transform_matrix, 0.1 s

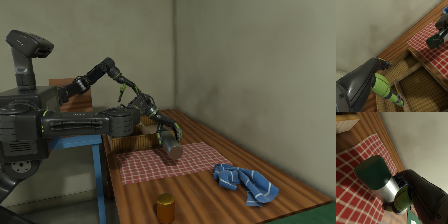R 582 -17 102, 3 -44 -90, 100 6 0, 61, tips 15 7 125, 21 82 126, 4 83 126, -13 79 121, -28 78 109. L 432 309 251, 1 -1 -100, -100 -7 -1, 96, tips 15 12 123, 21 -106 124, 4 -106 125, -13 -107 122, -28 -104 102. Base. Camera 352 -989 488, 22 95 -24, 97 -23 -2
right matrix: -0.057 0.998 0.027 0.582 0.894 0.063 -0.444 -0.017 -0.445 -0.001 -0.896 0.102; gripper: 0.061; thumb: 0.015 0.007 0.125; index: 0.021 0.082 0.126; middle: 0.004 0.083 0.126; ring: -0.013 0.079 0.121; little: -0.028 0.078 0.109
left matrix: 0.067 -0.998 0.007 0.432 -0.998 -0.067 -0.006 0.309 0.006 -0.006 -1.000 0.251; gripper: 0.096; thumb: 0.015 0.012 0.123; index: 0.021 -0.106 0.124; middle: 0.004 -0.106 0.125; ring: -0.013 -0.107 0.122; little: -0.028 -0.104 0.102
base: 0.000 0.000 0.000

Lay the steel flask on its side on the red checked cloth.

right matrix: -0.060 0.998 0.033 0.582 0.867 0.068 -0.494 -0.008 -0.495 -0.002 -0.869 0.097; gripper: 0.046; thumb: 0.017 0.050 0.115; index: 0.020 0.058 0.121; middle: 0.005 0.069 0.123; ring: -0.012 0.074 0.121
left matrix: 0.067 -0.998 0.007 0.432 -0.998 -0.067 -0.005 0.310 0.005 -0.006 -1.000 0.251
